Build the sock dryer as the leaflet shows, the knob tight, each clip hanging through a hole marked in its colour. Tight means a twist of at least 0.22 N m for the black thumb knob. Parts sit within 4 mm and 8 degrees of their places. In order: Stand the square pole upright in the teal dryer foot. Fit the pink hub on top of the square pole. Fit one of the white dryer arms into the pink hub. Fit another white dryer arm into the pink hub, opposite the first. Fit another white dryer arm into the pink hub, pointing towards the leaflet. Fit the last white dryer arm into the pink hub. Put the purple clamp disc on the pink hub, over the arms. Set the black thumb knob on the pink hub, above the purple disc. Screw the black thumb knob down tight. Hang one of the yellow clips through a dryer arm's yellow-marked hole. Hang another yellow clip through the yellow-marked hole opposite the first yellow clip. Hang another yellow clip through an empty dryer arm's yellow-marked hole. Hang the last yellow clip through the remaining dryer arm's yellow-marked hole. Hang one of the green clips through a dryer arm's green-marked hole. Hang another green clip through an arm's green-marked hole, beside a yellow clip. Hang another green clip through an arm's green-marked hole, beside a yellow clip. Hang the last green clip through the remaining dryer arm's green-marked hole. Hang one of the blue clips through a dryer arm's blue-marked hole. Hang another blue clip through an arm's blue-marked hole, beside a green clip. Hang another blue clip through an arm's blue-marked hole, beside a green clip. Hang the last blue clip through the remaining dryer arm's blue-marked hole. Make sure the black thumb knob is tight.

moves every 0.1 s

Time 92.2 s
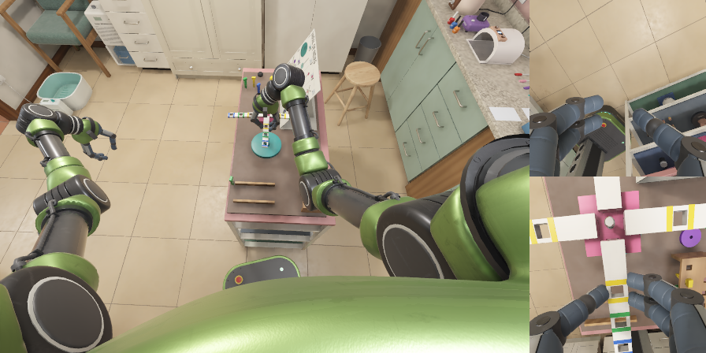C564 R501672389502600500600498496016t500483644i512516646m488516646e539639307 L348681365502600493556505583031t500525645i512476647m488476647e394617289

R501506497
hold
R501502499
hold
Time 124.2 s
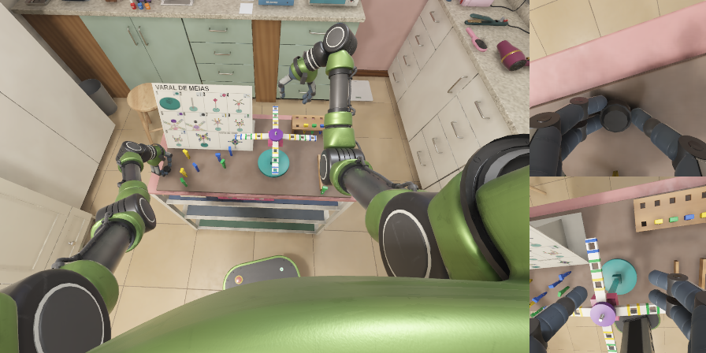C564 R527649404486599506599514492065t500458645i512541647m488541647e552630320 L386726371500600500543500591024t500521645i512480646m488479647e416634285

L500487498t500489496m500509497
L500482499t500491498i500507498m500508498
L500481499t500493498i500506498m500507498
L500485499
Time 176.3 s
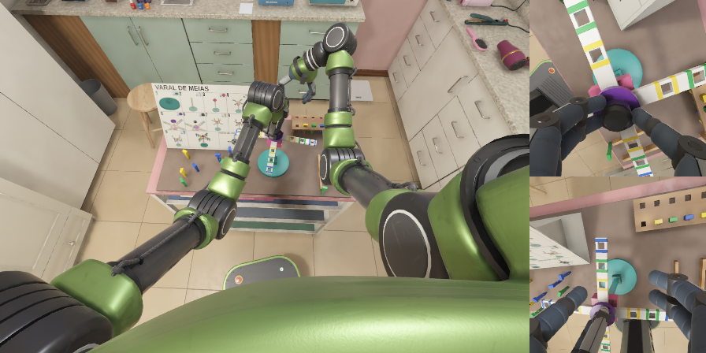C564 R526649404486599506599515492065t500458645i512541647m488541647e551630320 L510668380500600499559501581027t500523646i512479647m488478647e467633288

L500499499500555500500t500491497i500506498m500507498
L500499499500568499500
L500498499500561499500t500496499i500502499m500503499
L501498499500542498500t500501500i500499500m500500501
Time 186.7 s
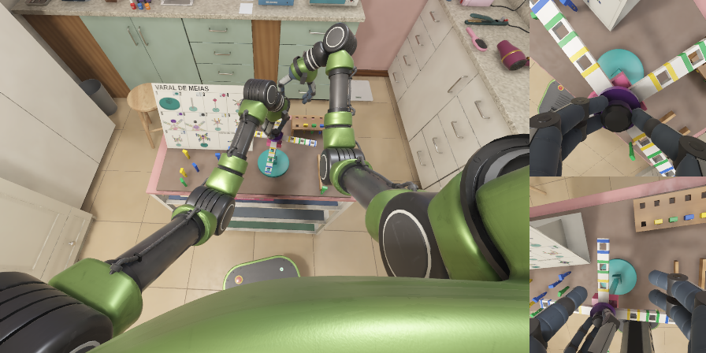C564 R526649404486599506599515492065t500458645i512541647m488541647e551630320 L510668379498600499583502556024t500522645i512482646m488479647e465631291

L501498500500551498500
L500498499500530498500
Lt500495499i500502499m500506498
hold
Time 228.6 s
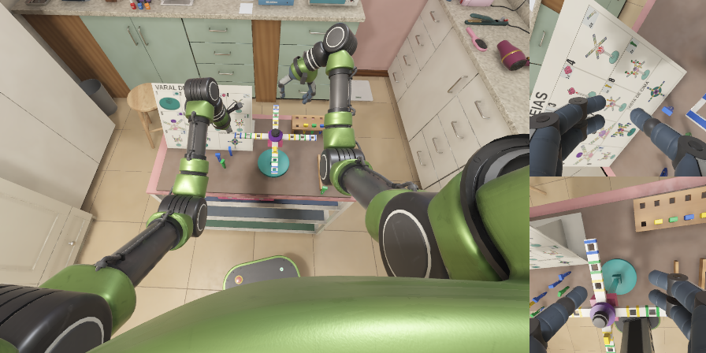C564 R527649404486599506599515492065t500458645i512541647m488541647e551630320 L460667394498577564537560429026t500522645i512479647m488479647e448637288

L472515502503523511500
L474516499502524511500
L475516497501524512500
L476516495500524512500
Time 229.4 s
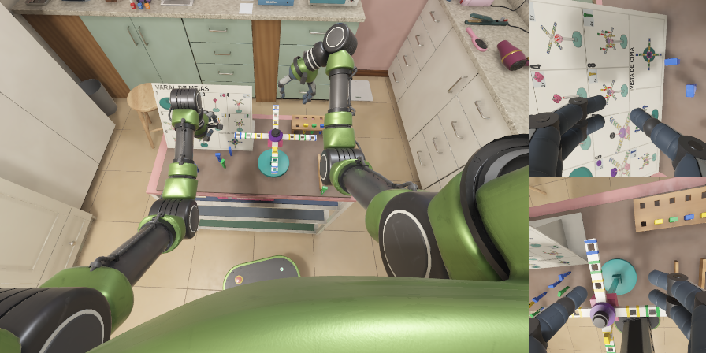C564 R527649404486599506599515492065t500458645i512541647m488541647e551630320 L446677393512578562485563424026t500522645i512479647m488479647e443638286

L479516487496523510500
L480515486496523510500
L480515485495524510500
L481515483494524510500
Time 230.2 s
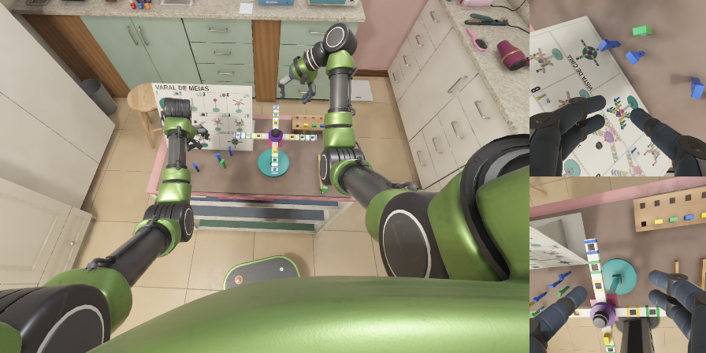C564 R527649404486599506599515492065t500458645i512541647m488541647e551630320 L433688382522588541433545440026t500522645i512479647m488479647e439639284

L480513480492523509500
L480513480492523509500
L479512480492523510500
L480512481493523510500
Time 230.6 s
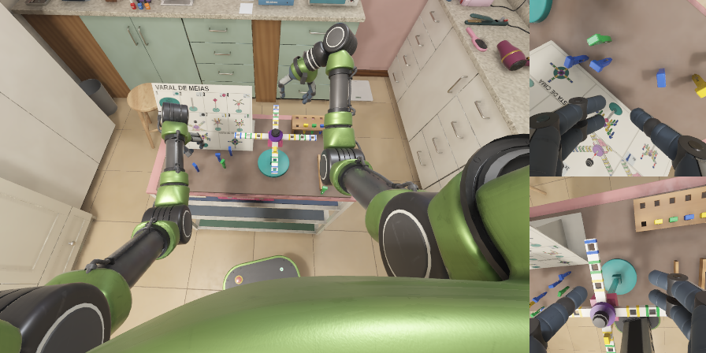C564 R527649404486599506599515492065t500458645i512541647m488541647e551630320 L426693376522594528416532457026t500522645i512479647m488479647e438640282

L480512481493523510500
L479512481493523510500
L479512481492523511500
L478512481492523511500
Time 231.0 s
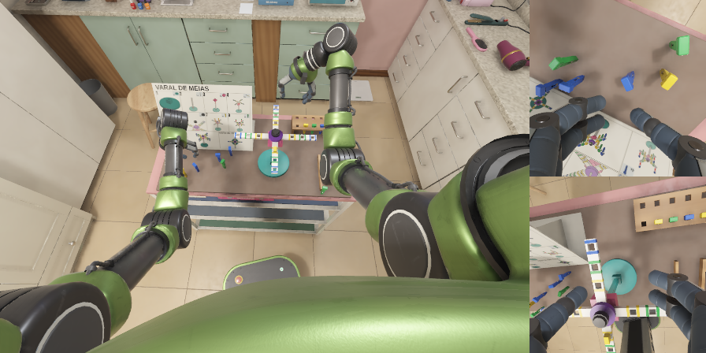C564 R527649404486599506599515492065t500458645i512541647m488541647e551630320 L420697370516598515404519478026t500522645i512479647m488479647e438642280

L478512482493523511500
L478513483493523511500
L479513484494523511500
L481511487495521511500
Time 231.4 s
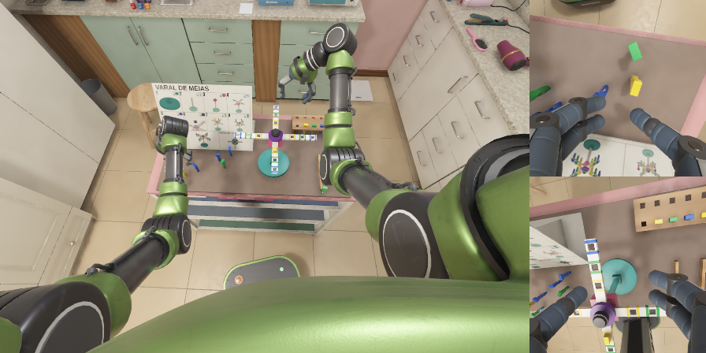C564 R527649404486599506599515492065t500458645i512541647m488541647e551630320 L413701365507600504400507502026t500522645i512479647m488479647e438643277

L484510488496518509500
L489507492497512506500
hold
hold
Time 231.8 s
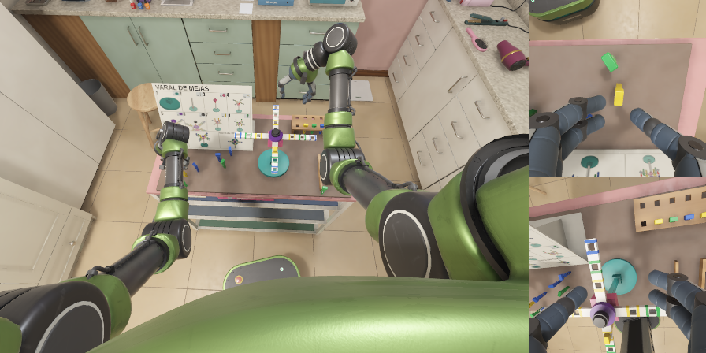C564 R527649404486599506599515492065t500458645i512541647m488541647e551630320 L409704363501600500401501515026t500522645i512479647m488479647e438645274

hold
hold
L499508496500498501500
L499516494500497501500
L499522494
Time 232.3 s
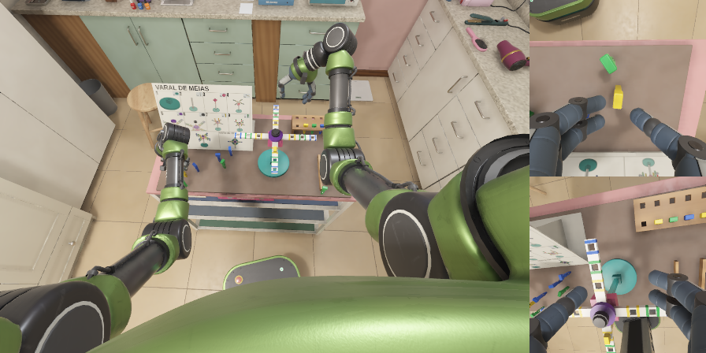C564 R527649404486599506599515492065t500458645i512541647m488541647e551630320 L409706362500600500401500514026t500522645i512479647m488479647e438645274

L499521496t500496500i500504500m500504500
L500515498t500495500i500505500m500505500
Lt500495500i500505500m500505500
L500504499t500495500i500505500m500505500
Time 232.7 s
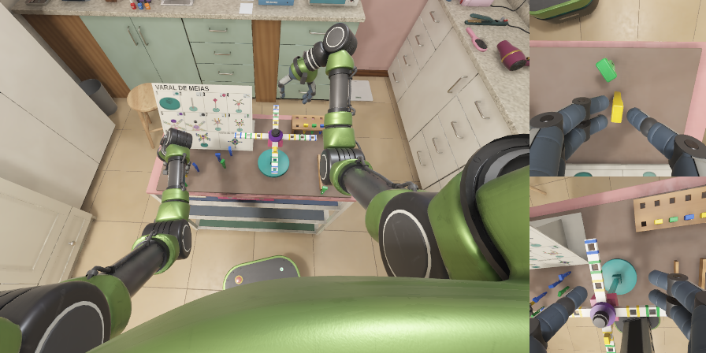C564 R527649404486599506599515492065t500458645i512541647m488541647e551630320 L409711361500600500401500513017t500518645i512483647m488483647e438645274

Lt500495500i500505500m500505500
L500501499t500495500i500505500m500505500
L500501499t500495500i500505500m500505500
Lt500499500i500501500m500501500
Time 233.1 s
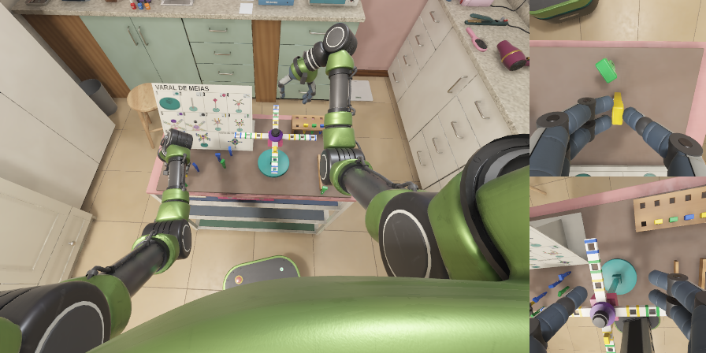C564 R527649404486599506599515492065t500458645i512541647m488541647e551630320 L409712361500600500401500512009t500514646i512487647m488487647e438645274

L500499499500501500500t500496498i500503498m500503498
L500491499t500493497i500505498m500505498
L500482499t500491496i500507497m500507497
L500482499
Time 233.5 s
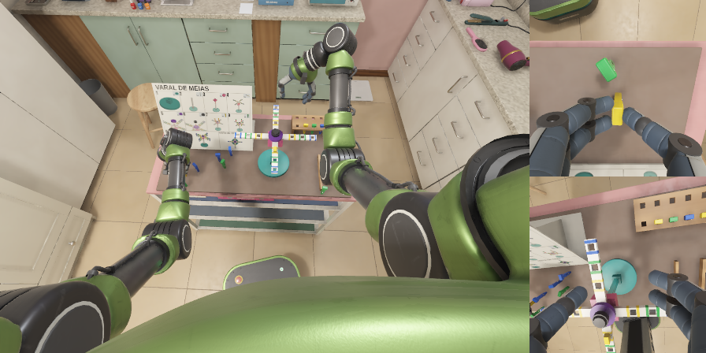C564 R527649404486599506599515492065t500458645i512541647m488541647e551630320 L409710361500600500401500513007t500512645i512487647m488488647e438645273

L500488498
Li500507497
hold
hold
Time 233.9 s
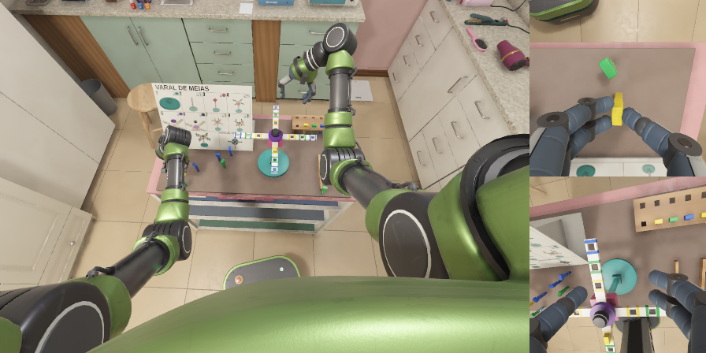C564 R527649404486599506599515492065t500458645i512541647m488541647e551630320 L409707361500600500401500513007t500512645i512488646m488488646e438645273

L494485503502499503500
L489471507505499506500
L484456511507498509500
L482450511508498510500
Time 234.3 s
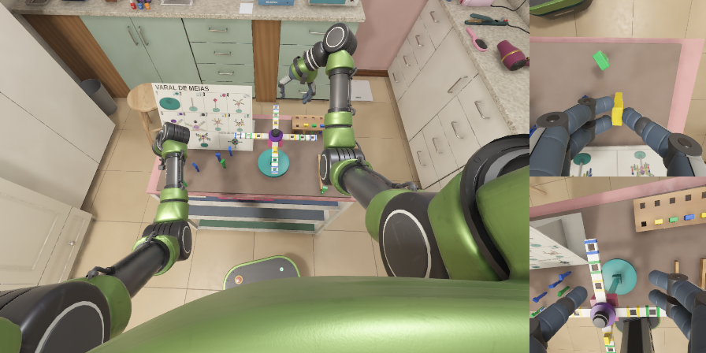C564 R527649404486599506599515492065t500458645i512541647m488541647e552630320 L407702363496600503401496512007t500512645i512488646m488488646e438645273

L483451511507498510500
L485457509506499509500
L490472506504499506500
L495485502
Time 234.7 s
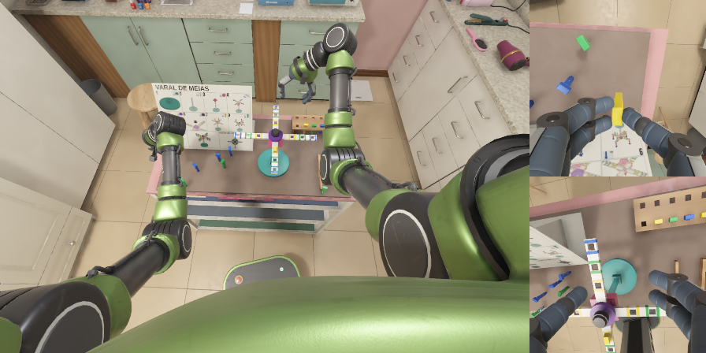C564 R527649404486599506599515492065t500458645i512541647m488541647e551630320 L401688367486598510402485510007t500512645i512488646m488488646e438645274

hold
hold
hold
hold
B499495502
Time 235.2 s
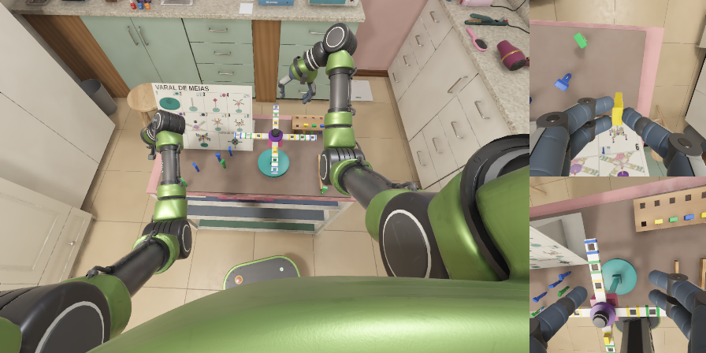C564 R527649404486599506599515492065t500458645i512541647m488541647e551630320 L400685367484598511402483509007t500512645i512488646m488488646e438645274

B497485507
B496474513
B494463517
B493454521
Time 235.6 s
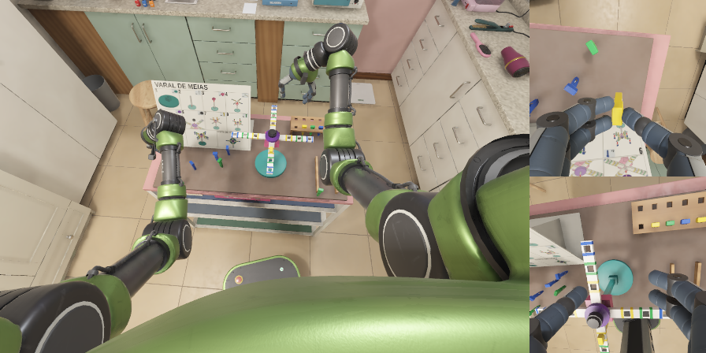C564 R528649404486599506599514492065t500458645i512541647m488541647e552631319 L402686367484598511402483509007t500512645i512488646m488488646e438645274

B491446524
B491441528
B490436530
B490434531
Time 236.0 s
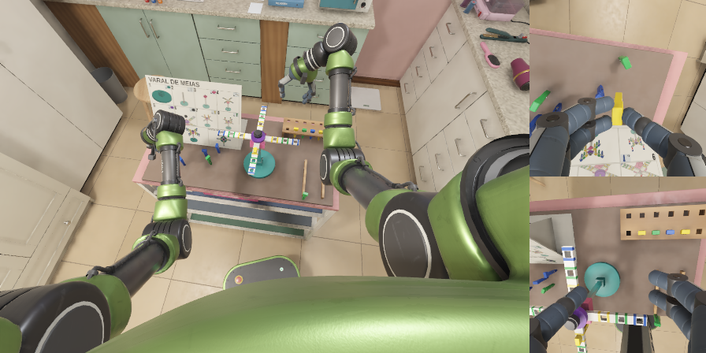C564 R527649404486599506599514492065t500458645i512541647m488541647e549630319 L400686367484598511402483509007t500512645i512488646m488488646e435645275

B490433531
B491435530
B491438529
B491443527
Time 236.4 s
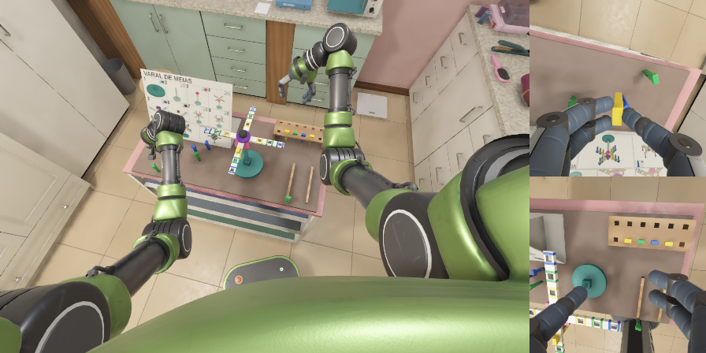C564 R526649404486599506599515492065t500458645i512541647m488541647e548630319 L400685367484598511402483509007t500512645i512488646m488488646e434645274

B492449524
B493458520
B495468515
L497500499 B496478510
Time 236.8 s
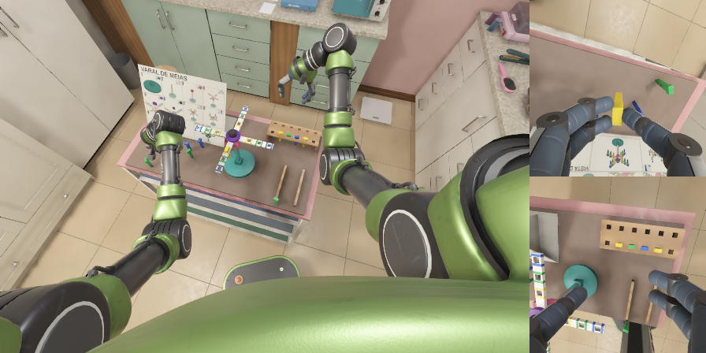C564 R526649404486599506599515493065t500458645i512541647m488541647e549630320 L399685367484598511402483509007t500512645i512488646m488488646e435645274

B498489505
hold
hold
hold
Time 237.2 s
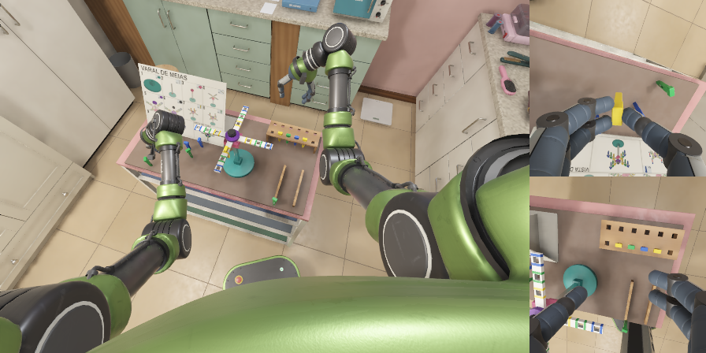C564 R526649404486599506599515493065t500458645i512541647m488541647e551630320 L400686367484598511402483509007t500512645i512488646m488488646e437645274

hold
hold
hold
hold
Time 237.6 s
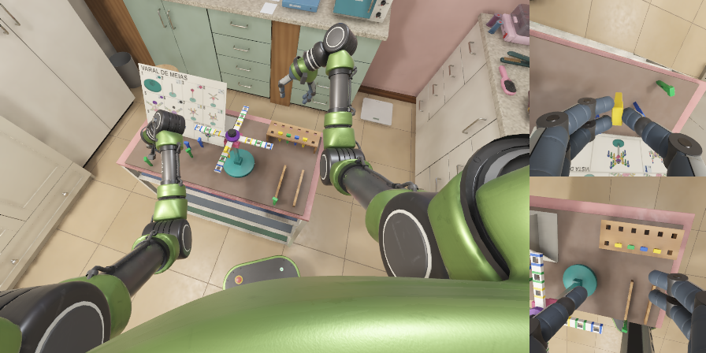C564 R527649404486599506599515492065t500458645i512541647m488541647e551630320 L400685367484598511402483509007t500512645i512488646m488488646e438645274

hold
hold
L508490510500502500500
L519479522500503499500
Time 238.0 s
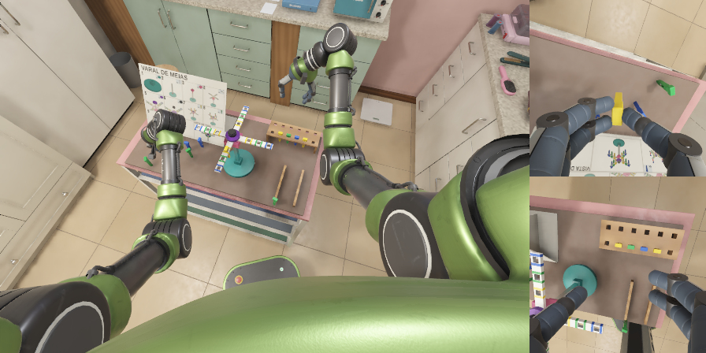C564 R527649404486599506599514492065t500458645i512541647m488541647e552630320 L401685368484598511402483510007t500512645i512488646m488488646e438645274

L528467535500505499500
L532460540500505499500
L534456542500505499500
L535454541501505499500
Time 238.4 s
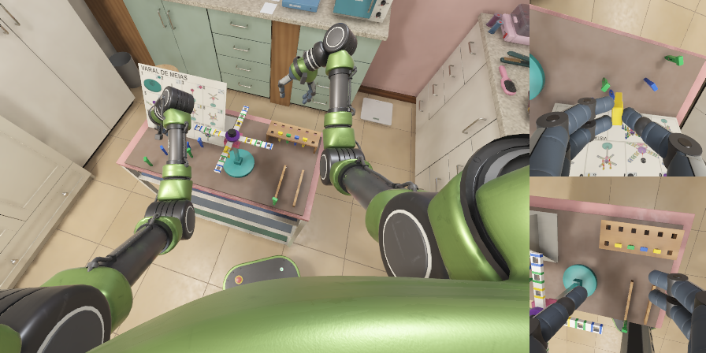C564 R527649404486599506599515492065t500458645i512541647m488541647e551630320 L410674379485598512402484515007t500512645i512488646m488488646e440638285

L537454540501505498500
L540455537501505498500
L546458533500506497500
L552463527499506497500
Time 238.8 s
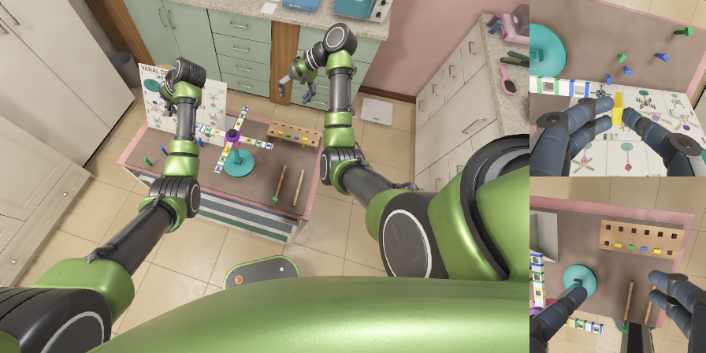C564 R527649404486599506599514492065t500458645i512541647m488541647e551630319 L425659393489599513403486521007t500512645i512488646m488488646e445629297

L558470520497506496500
L563478513496505495500
L567486506495505494500
L569492499494505494500
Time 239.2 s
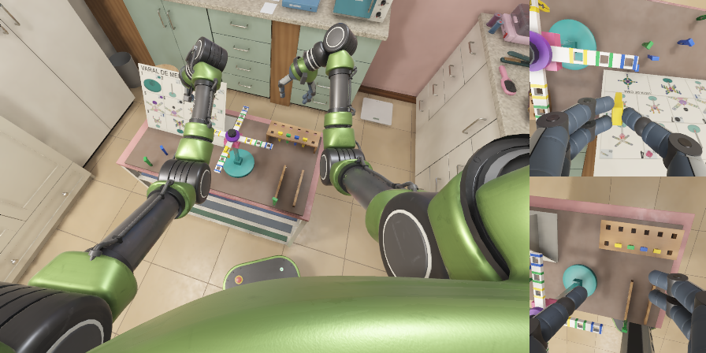C564 R527649404486599506599515492065t500458645i512541647m488541647e551631319 L445652398494599509404492527007t500512645i512488646m488488646e452621304

L569496493493505494500
L568498489493505494500
L562498488493505494500
L552498488495504495500
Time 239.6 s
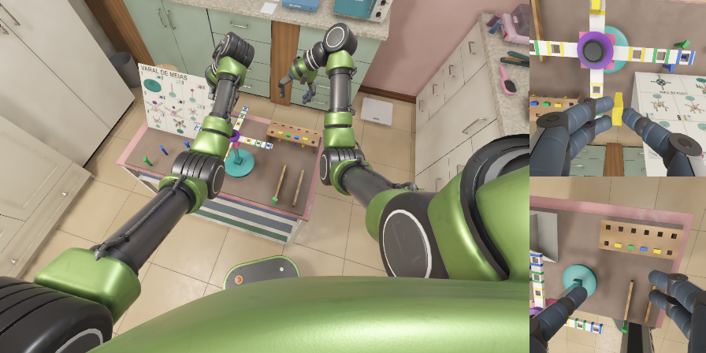C564 R527649404486599506599515492065t500458645i512541647m488541647e551631319 L466652395500600501406500533007t500512645i512488646m488488646e461616306

L534498492497502496500
hold
L505499497
hold
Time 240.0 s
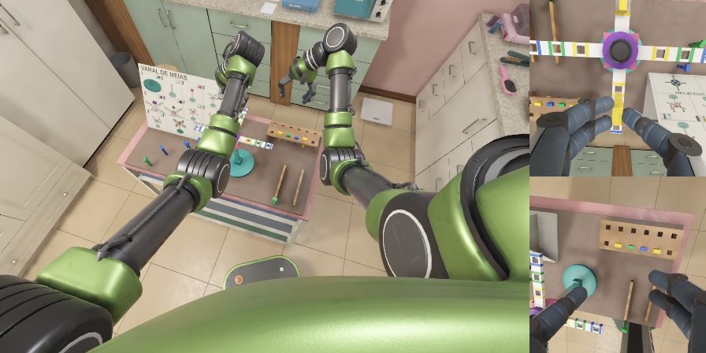C564 R526649404486599506599515492065t500458645i512541647m488541647e551630319 L473651394503600499406503534007t500512645i512488646m488488646e464614307

hold
hold
L500503498
L500507498
L500511498
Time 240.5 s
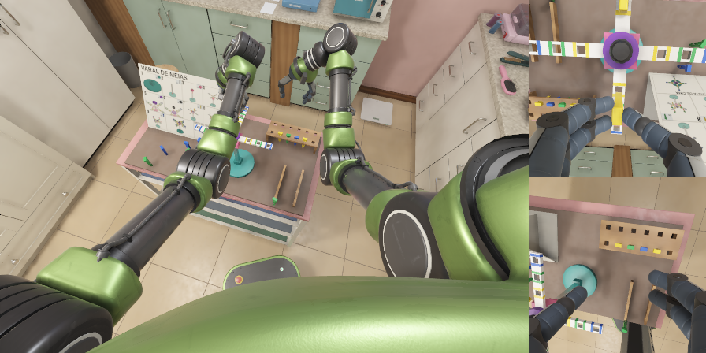C564 R526649404486599506599515492065t500458645i512541647m488541647e551630319 L473652394503600499406503534007t500512645i512488646m488488646e464615306

L499512499
L499511499t500493498m500508497
L499509498
L499507498
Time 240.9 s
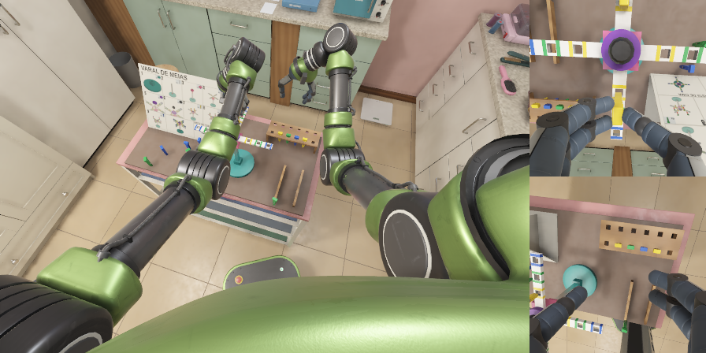C564 R526649404486599506599515492065t500458645i512541647m488541647e551630319 L473656394503600499406503534007t500513645i512488646m488488646e464615306

L499507498
L499507499
L499506499
L499505498
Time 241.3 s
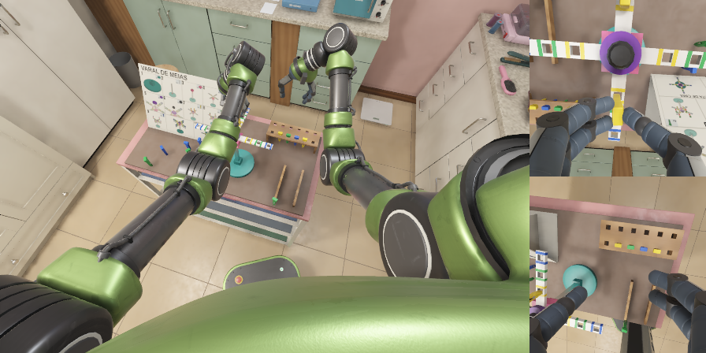C564 R526649404486599506599515492065t500458645i512541647m488541647e551631319 L473658394503600499406503534007t500513646i512488646m488489646e464616306

hold
Lt500492496m500505498
L499500498
hold
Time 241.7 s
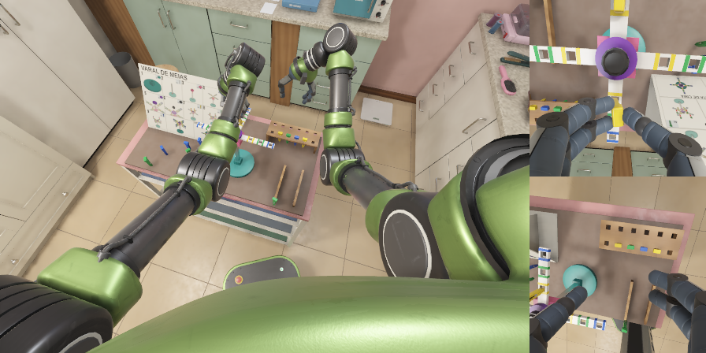C564 R526649404486599506599515492065t500458645i512541647m488541647e551631320 L473659394503600500406503534007t500513645i512488646m488489646e464616305

hold
hold
hold
hold
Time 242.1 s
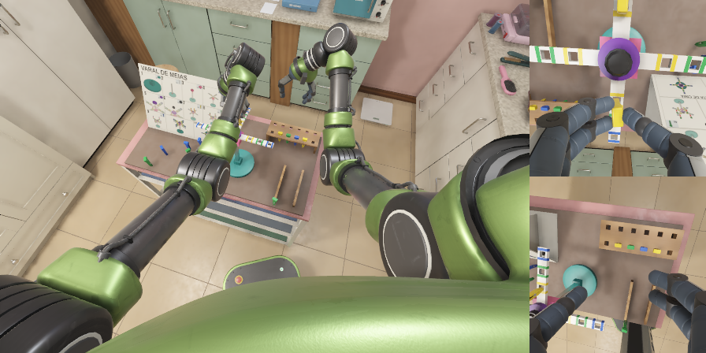C564 R526649404486599506599515492065t500458645i512541647m488541647e551630319 L473659394503600499406503534007t500513645i512488646m488489646e464616305

hold
L499495498
L499491498
L499487499
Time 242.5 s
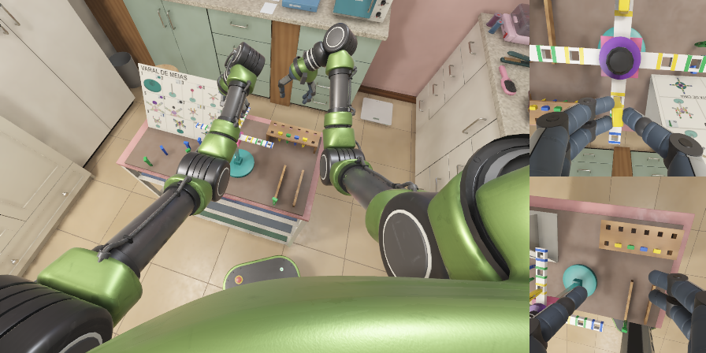C564 R526649404486599506599515492065t500458645i512541647m488541647e551630319 L473659394503600499406503534007t500512645i512488646m488489646e464616305

L499487499t500494498i500506498m500505499
L499490499t500495499i500505499m500504499
hold
hold
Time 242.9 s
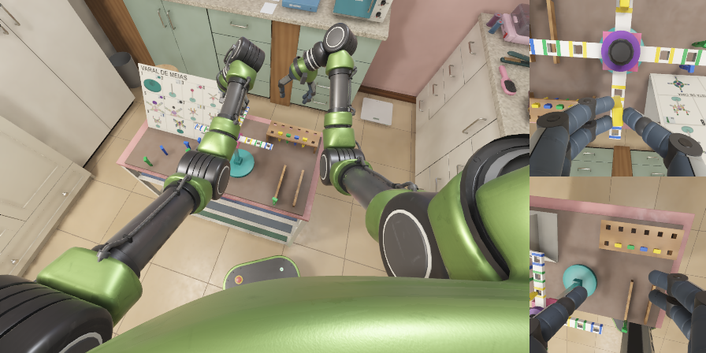C564 R526649404486599506599515492065t500458645i512541647m488541647e551630319 L473655394503600499406503534007t500513645i512488647m488489646e464615306

hold
hold
hold
hold
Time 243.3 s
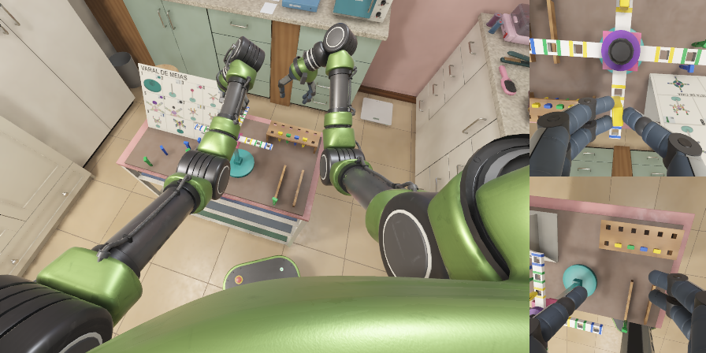C564 R526649404486599506599515492065t500458645i512541647m488541647e551630319 L473655394503600499406503534007t500513646i512488647m488489646e464615306

L499499498499502501500
L500500498498504501500
L500500498498505501500
L500501497498506501500
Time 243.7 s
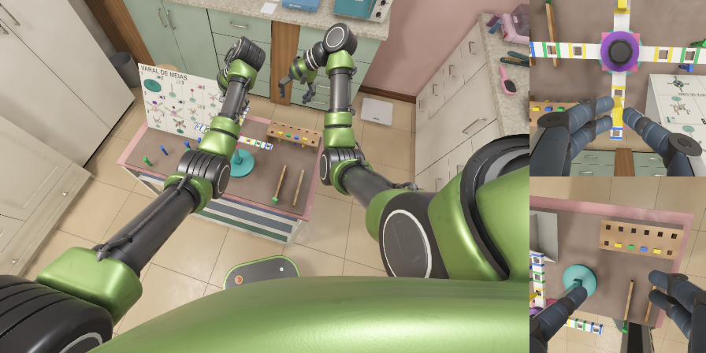C564 R526649404486599506599515492065t500458645i512541647m488541647e551630319 L473655394502600498407503537007t500513646i512488647m488489646e465615306

L499501497498506501500
L499501497498506501500
L499501498
L499502498
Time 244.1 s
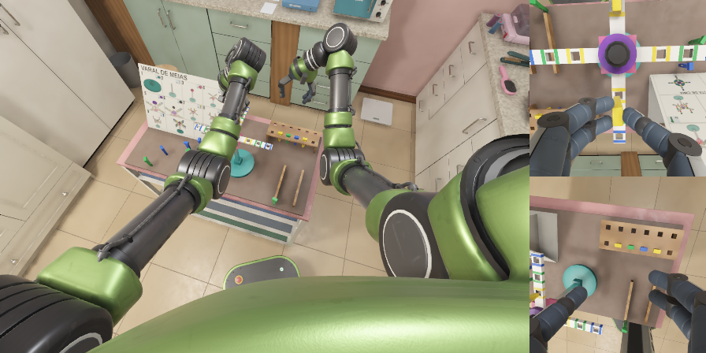C564 R526649404486599506599515492065t500458645i512541647m488541647e551630319 L473656393501600495409503542007t500513646i512488647m488489646e465615306

L499504498
L499506498
L499507498
L499506499
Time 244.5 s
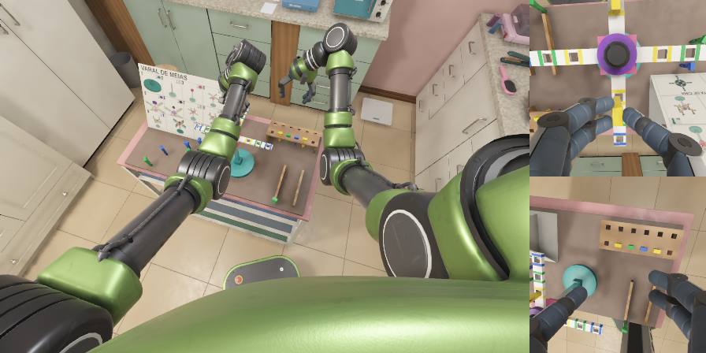C564 R526649404486599506599515492065t500458645i512541647m488541647e551630319 L473658393501600495410503543007t500513646i512488647m488489646e465615306

L499504499
hold
hold
hold
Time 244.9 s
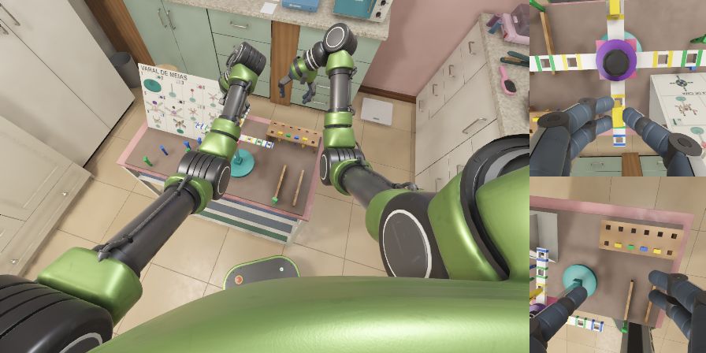C564 R526649404486599506599515492065t500458645i512541647m488541647e551631319 L473659394501600495410503543007t500513646i512488647m488489646e465615306

hold
L499496498
L499492498
L499488498
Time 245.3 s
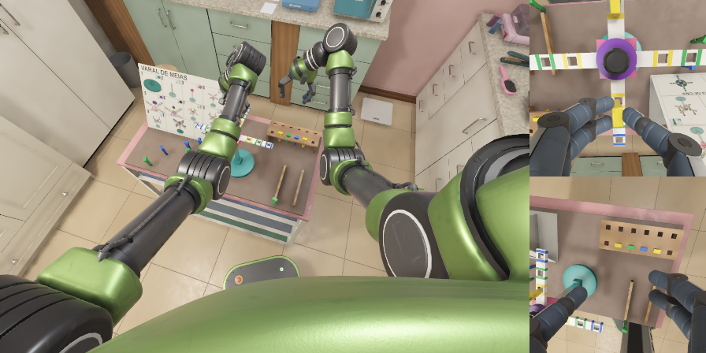C564 R526649404486599506599515492065t500458645i512541647m488541647e551630319 L473658393501600495410503543007t500513646i512488647m488489646e465615306

L499487498
hold
hold
hold
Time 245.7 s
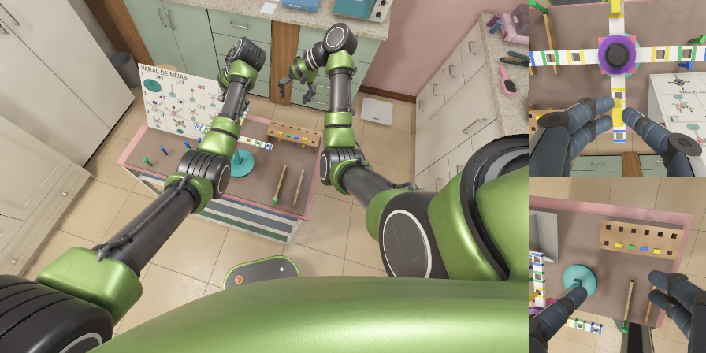C564 R526649404486599506599515492065t500458645i512541647m488541647e551630319 L473655393501600495410503543007t500513646i512488647m488489646e465615306

hold
hold
Lt500494498m500503499
hold
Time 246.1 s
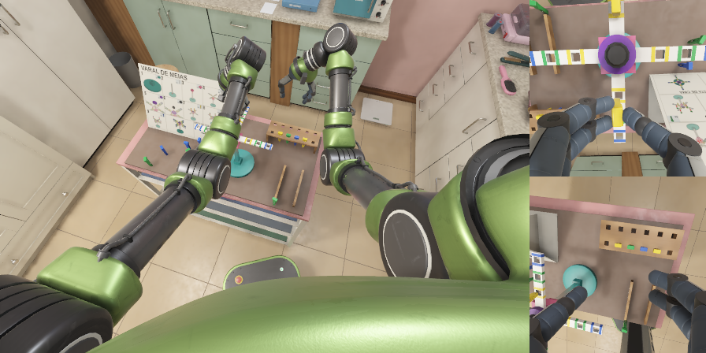C564 R526649404486599506599515492065t500458645i512541647m488541647e551630319 L473655393501600495410503543007t500513645i512488647m488489646e465615306

hold
L500499498499501501500
L500499499498501502500
L500499499497501502500
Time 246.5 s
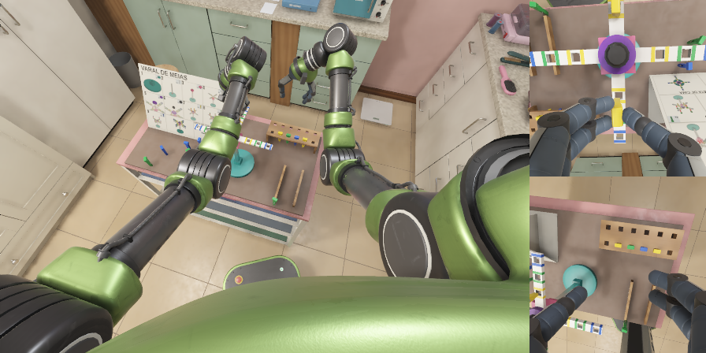C564 R526649404486599506599515492065t500458645i512541647m488541647e551630319 L473655393500600494410502543007t500513645i512488647m488489646e465614307

L499499499497501502500
L499499498497502502500
L499499498497502502500
L499501498
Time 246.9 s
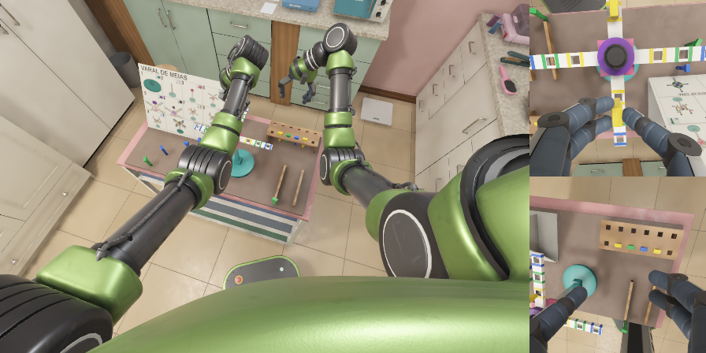C564 R526649404486599506599515492065t500458645i512541647m488541647e551630319 L473655393498600491410502544007t500513645i512488647m488489646e466612308

L499502499
L499504499
L499505499
L499506498500500500500
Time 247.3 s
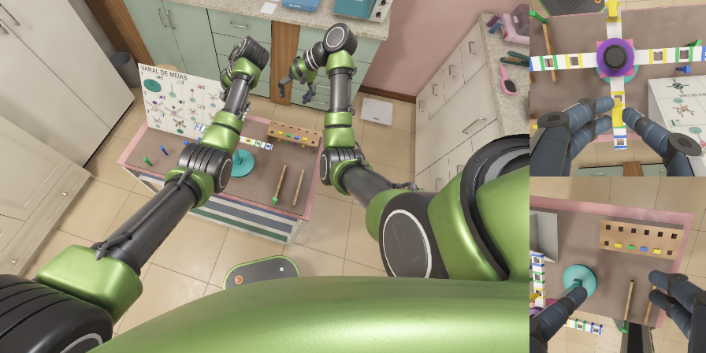C564 R526649404486599506599515492065t500458645i512541647m488541647e551631319 L473656393497599490411502545007t500513645i512488647m488489646e466611308

L499506498
hold
L499502498
hold
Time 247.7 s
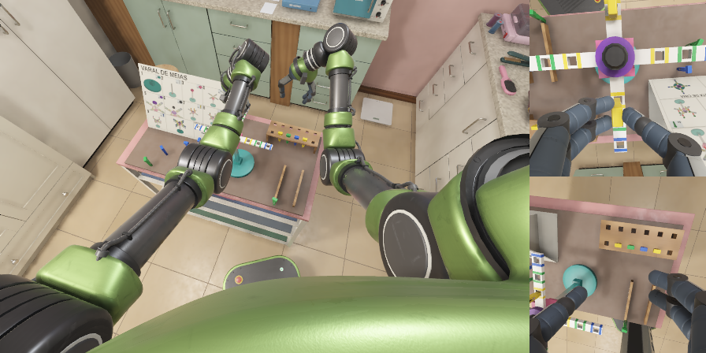C564 R526649404486599506599515492065t500458645i512541647m488541647e551631319 L473658393497599490411502545007t500513645i512488647m488489646e466611308

hold
hold
R497506500504495499500t500504501i500496500m500496500 L499508498
R496514502507489497500t500512501i500488500m500488500 L499516498500499499500
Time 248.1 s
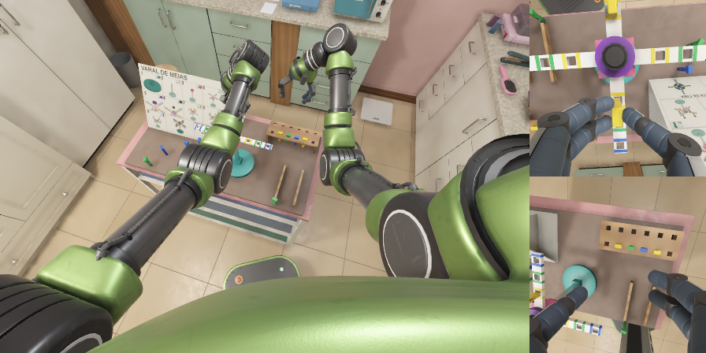C564 R526650404486599507599514495062t500460645i512539647m488539647e551631319 L473659393497599490411502545007t500513645i512488647m488489646e466612308

R495521504511483496500t500512500i500488500 L499524498
R495524506513480494500t500512500i500488500m500488500 L499525499
R496525506514479494500t500508500i500492500m500492500 L499524498
R496526506514479493500t500505499i500496499m500496499 L499520498t500496498i500505498m500502499
